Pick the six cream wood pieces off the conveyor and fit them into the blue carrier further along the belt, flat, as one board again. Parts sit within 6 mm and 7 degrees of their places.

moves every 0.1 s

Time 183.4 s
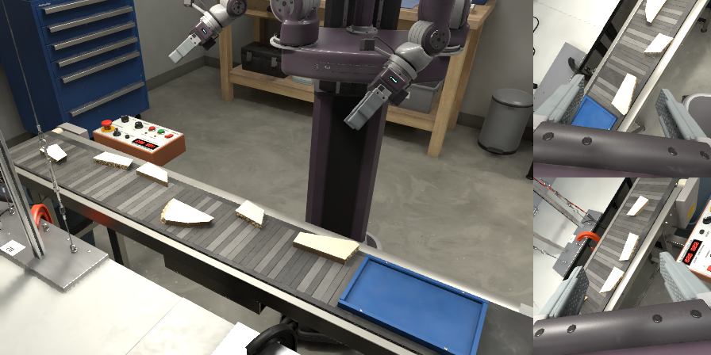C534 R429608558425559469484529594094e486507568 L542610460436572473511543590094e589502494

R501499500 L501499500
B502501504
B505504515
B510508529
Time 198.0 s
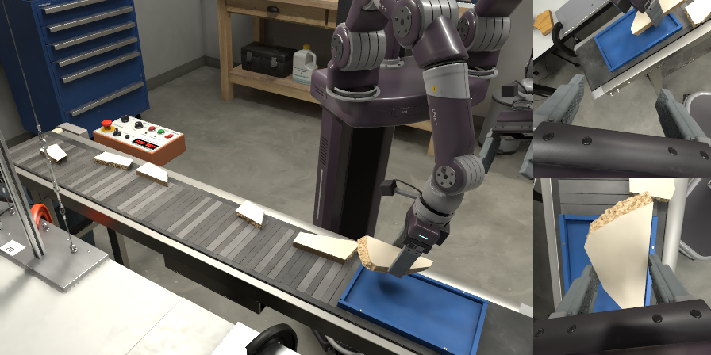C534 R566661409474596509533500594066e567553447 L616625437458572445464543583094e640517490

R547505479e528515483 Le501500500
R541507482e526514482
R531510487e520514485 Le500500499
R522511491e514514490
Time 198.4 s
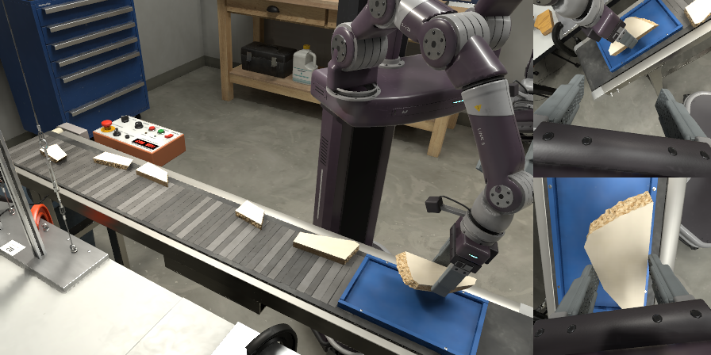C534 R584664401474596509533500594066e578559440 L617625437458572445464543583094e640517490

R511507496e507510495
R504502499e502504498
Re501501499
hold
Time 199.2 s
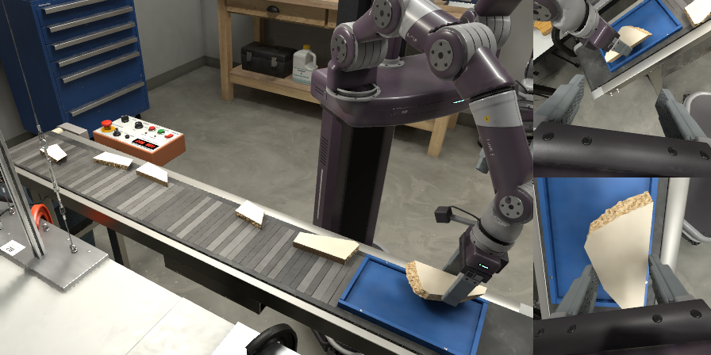C534 R588667399476597508533500595066e580563438 L616625437458572445464543583094e640517490

R502507501
R501508501
R500509501
R500509501
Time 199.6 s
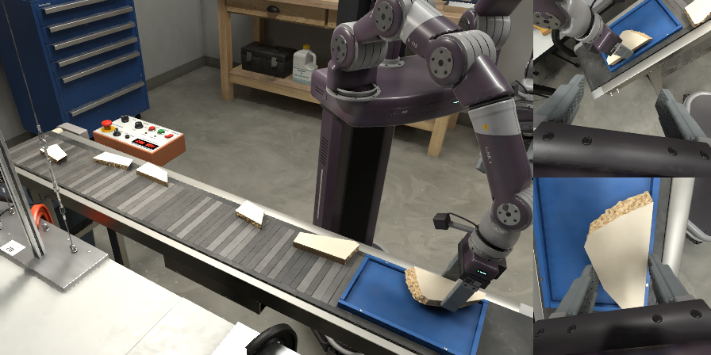C534 R588671399476597508533500595066e581566438 L616625437458572445464543583094e640517490

R500508501
R500506501
R500503501
R500501501
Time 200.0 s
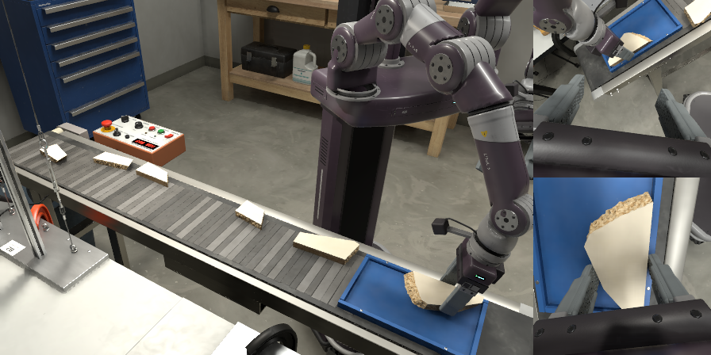C534 R588674399477597508533500595066e581568437 L616625437458572445464543583094e640517490

hold
hold
R499500501500500500510
R499500501500500500509
hold
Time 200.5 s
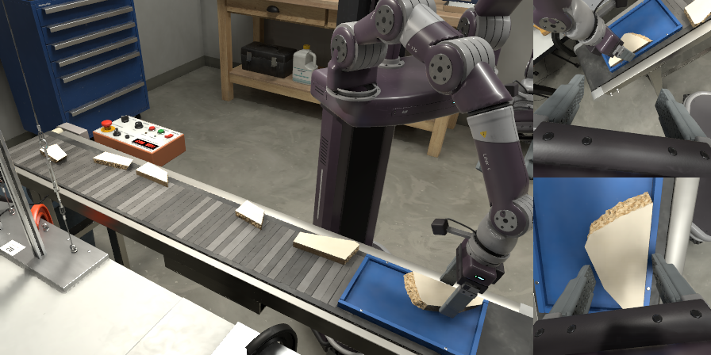C534 R588674399477597508533500595075e581568437 L616625437458572445464543583094e640517490

R500500501
R500495501
R499486501
R495477504
R488473509500500501500
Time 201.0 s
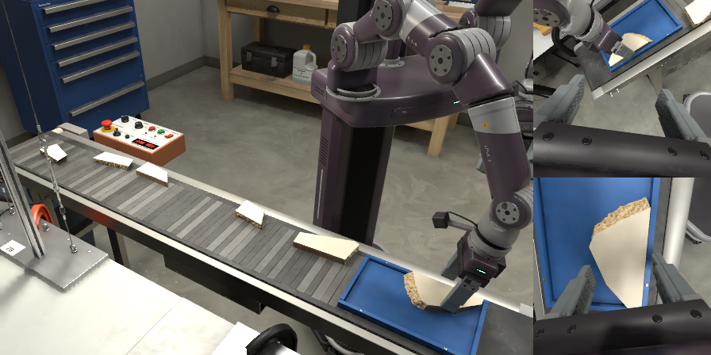C534 R588671399477597508533500595075e580563438 L616625437458572445464542583094e640517490

R479473515500501502505
R470475521501501502500
R464480525502500502500
R460487528502501503500
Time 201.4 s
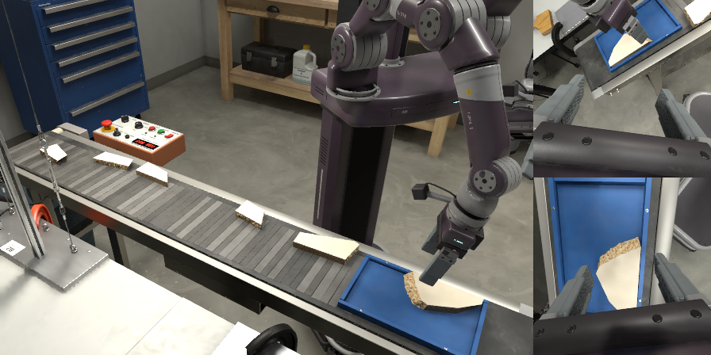C534 R575659408475596508533501594080e573550443 L616625437458572445464542583094e640517490

R459493529501501503500
R459496529501501503500
R459498528502501503500
R459498528
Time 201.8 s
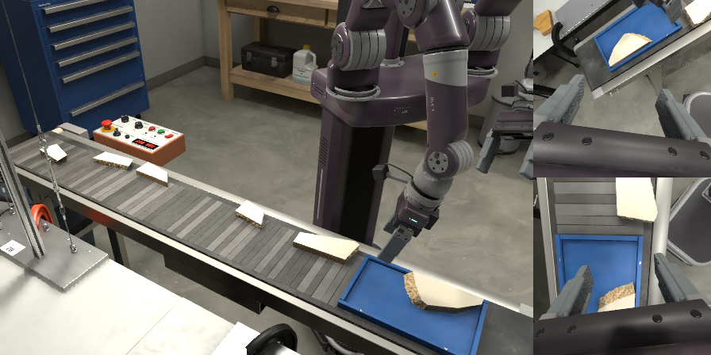C534 R560657418472596510534501594080e565543448 L616625437458572445464542583094e640517490

R459499529501500503500
R459501529501500503500
R462504527501501503500
R465506525501501503500
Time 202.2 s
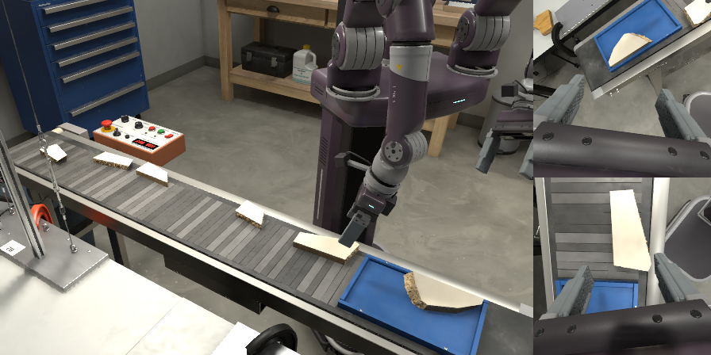C534 R540659432469594511535500594080e555540451 L616625437458572445464542583094e640517490

R471507521
R480509515501500502500
R488508509
hold
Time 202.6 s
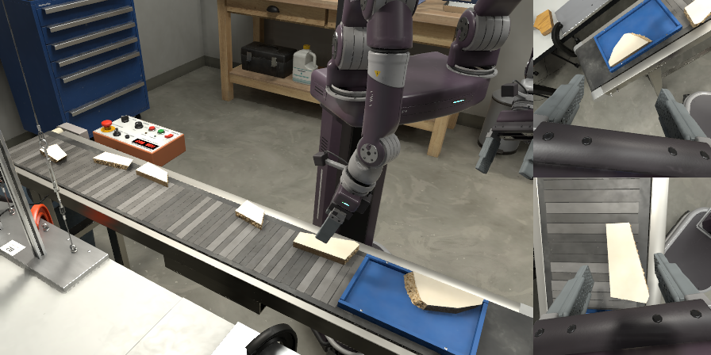C534 R531663438467594513535500594080e550543453 L616625437458572445464542583094e640517490

R499500502
hold
hold
hold
R500499501
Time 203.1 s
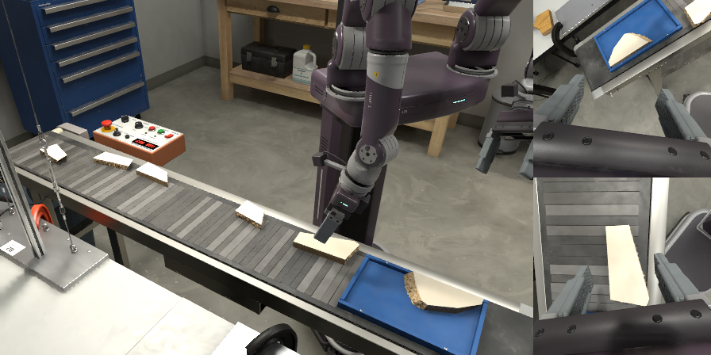C534 R530663439467593513535500594080e550543453 L616625437458572445464543583094e640517490

R499499502
hold
R500499501
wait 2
R500506501
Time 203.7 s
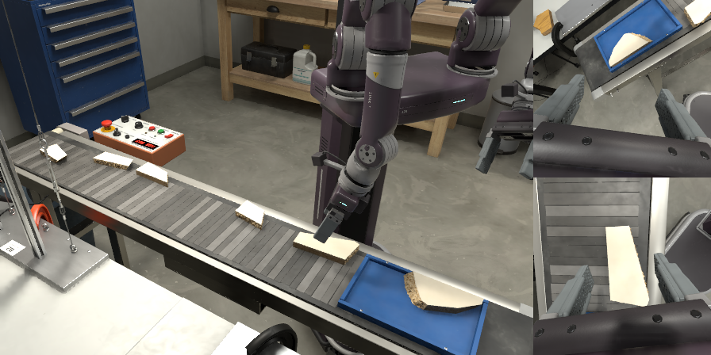C534 R530663439467593513535500594080e550543453 L616625437458572445464543583094e640517490

R500513501
R500517500
R500518500
R500518501
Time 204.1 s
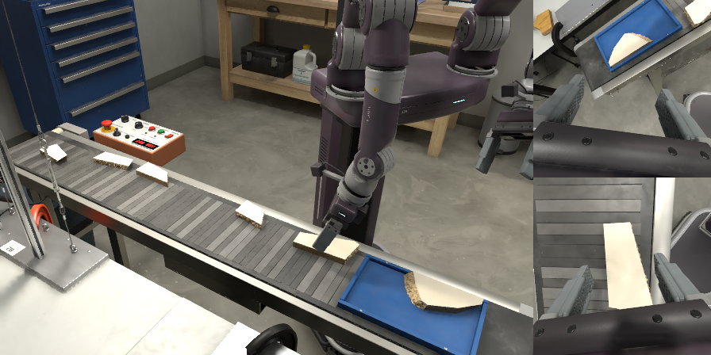C534 R530670438466593513535499594080e549550450 L616625437458572445464543583094e640517490

R501516501
R501511501
R500507501
R500503501
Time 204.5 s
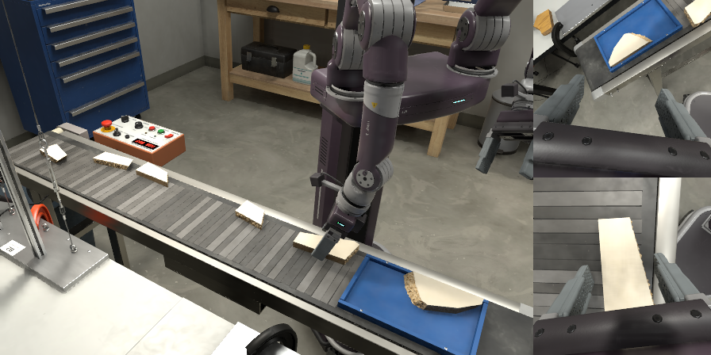C534 R530676438467593513535500594080e549555448 L616625437458572445464543583094e640517490

hold
hold
R500499501500501500460
R500499501500501500460
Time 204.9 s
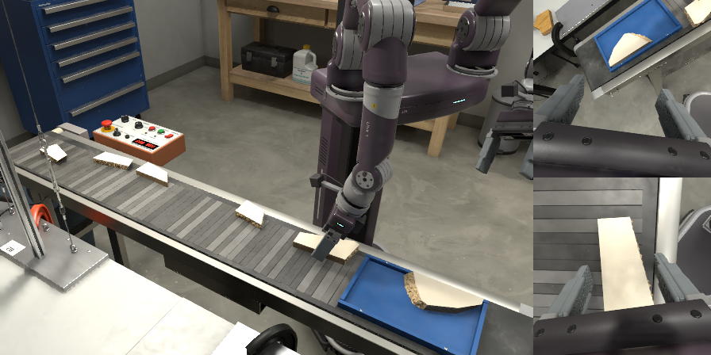C534 R530676438467593513536500593071e549556448 L616625437458572445464543583094e640517490

R500499501500500501460
R500499500499500501490
R501499501499500500490
R501499501500500500490
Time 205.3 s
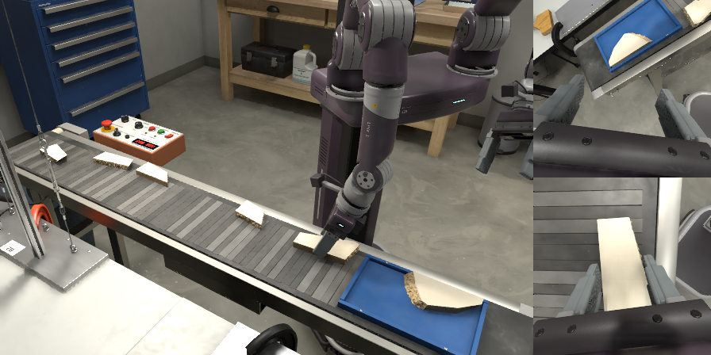C534 R530676438466593513536500593055e550556449 L616625437458572445464543583094e640517490

hold
R500499501
hold
hold
hold
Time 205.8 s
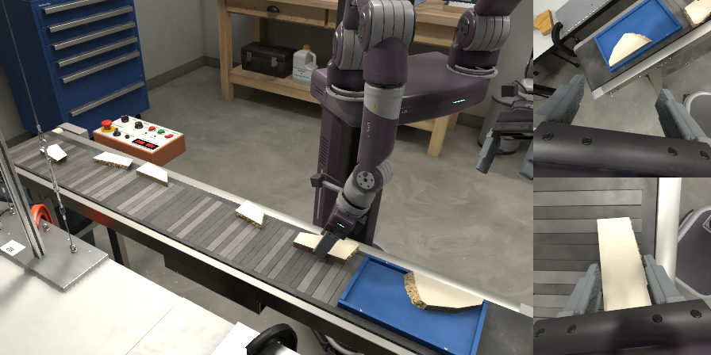C534 R530676438466593513536500593055e550556448 L616625437458572445464543583094e640517490

R500489501
R501479499
R504473493
R509471486
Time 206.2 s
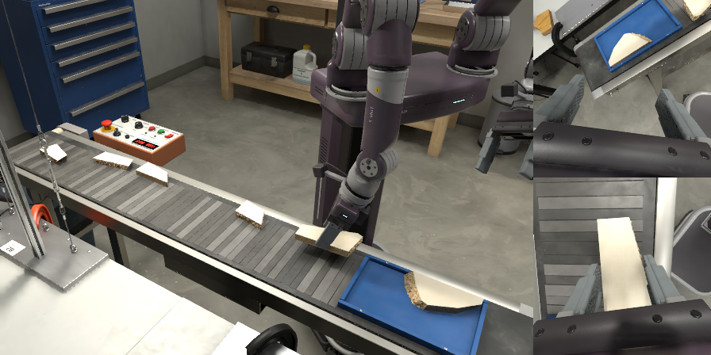C534 R531669437466593513536500593055e550549450 L616625437458572445464543583094e640517490

R516475474501501500500
R521482463500502500500
R524489458500502500500
R525494457500502500500
